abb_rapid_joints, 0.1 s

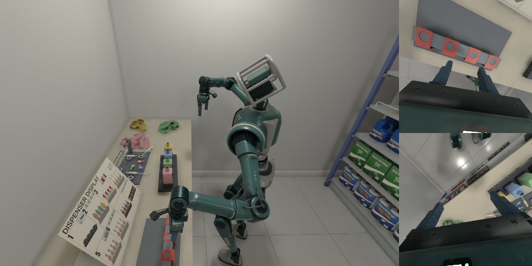R joints 112 34 -86 104 -68 101 -107, 401 -113 358, 0 0 -100, 0 100 0, 110. L joints -45 55 66 100 -109 99 10, 229 626 154, 16 1 -99, 53 -84 8, 59. Torso joints 442. Base. Camera -26 1027 883, 32 -81 -50, -92 -38 4
T_ROB_R: MoveAbsJ [112.4,34.3,-85.9,104.1,-67.5,101.2,-107.1], vmax, fine, tool0;
T_ROB_R: g_MoveTo 110.0;
T_ROB_L: MoveAbsJ [-44.9,54.8,65.9,99.7,-109.1,99.4,9.9], vmax, fine, tool0;
T_ROB_L: g_MoveTo 59.5;
Set_torso [441.6];
Set_base [0.0,0.0,0.0];

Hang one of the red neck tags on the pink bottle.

T_ROB_R: MoveAbsJ [112.4,34.3,-85.9,104.2,-67.6,101.1,-107.0], vmax, fine, tool0;
T_ROB_L: MoveAbsJ [-45.1,54.1,68.7,91.2,-112.2,96.3,-4.0], vmax, fine, tool0;
Set_base [0.2,-0.1,0.0];
